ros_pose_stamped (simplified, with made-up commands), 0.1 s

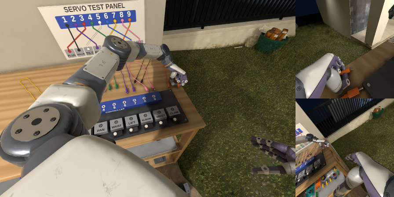R 426 -143 106, -21 82 -53, 98 15 -15, 96, tips 15 -12 123, 21 106 124, 4 106 125, -13 107 122, -28 104 102. L 642 253 -4, -35 -31 -89, -66 75 0, 1, tips 18 -35 105, 19 -57 107, 6 -43 70, -10 -40 62, -21 -40 56. Base. Head 40 50. Camera 109 49 527, 49 41 -77, 64 -77 0
right_pose: {position: {x: 0.4257, y: -0.1429, z: 0.1062}, orientation: {x: -0.596, y: -0.640, z: -0.263, w: 0.407}}
right_gripper: {position: 0.0960}
right_thumb: {thumb_x: 0.0150, thumb_y: -0.0121, thumb_z: 0.1231}
right_index: {index_x: 0.0211, index_y: 0.1057, index_z: 0.1242}
right_middle: {middle_x: 0.0040, middle_y: 0.1063, middle_z: 0.1253}
right_ring: {ring_x: -0.0125, ring_y: 0.1067, ring_z: 0.1216}
right_little: {little_x: -0.0281, little_y: 0.1044, little_z: 0.1022}
left_pose: {position: {x: 0.6418, y: 0.2534, z: -0.0042}, orientation: {x: 0.344, y: -0.908, z: 0.085, w: 0.224}}
left_gripper: {position: 0.0005}
left_thumb: {thumb_x: 0.0177, thumb_y: -0.0346, thumb_z: 0.1050}
left_index: {index_x: 0.0186, index_y: -0.0569, index_z: 0.1069}
left_middle: {middle_x: 0.0063, middle_y: -0.0434, middle_z: 0.0704}
left_ring: {ring_x: -0.0096, ring_y: -0.0401, ring_z: 0.0625}
left_little: {little_x: -0.0207, little_y: -0.0395, little_z: 0.0557}
base: {forward: 0.0000, left: 0.0000, turn_left: 0.000}
head: {pan: 0.696, tilt: 0.874}

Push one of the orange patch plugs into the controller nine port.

right_thumb: {thumb_x: 0.0149, thumb_y: -0.0120, thumb_z: 0.1231}
left_pose: {position: {x: 0.6419, y: 0.2534, z: 0.0062}, orientation: {x: 0.342, y: -0.909, z: 0.086, w: 0.221}}
left_gripper: {position: 0.0000}
left_thumb: {thumb_x: 0.0187, thumb_y: -0.0386, thumb_z: 0.1037}
left_index: {index_x: 0.0196, index_y: -0.0519, index_z: 0.1054}
left_middle: {middle_x: 0.0063, middle_y: -0.0434, middle_z: 0.0674}
left_ring: {ring_x: -0.0096, ring_y: -0.0401, ring_z: 0.0595}
left_little: {little_x: -0.0208, little_y: -0.0396, little_z: 0.0537}
head: {pan: 0.694, tilt: 0.873}
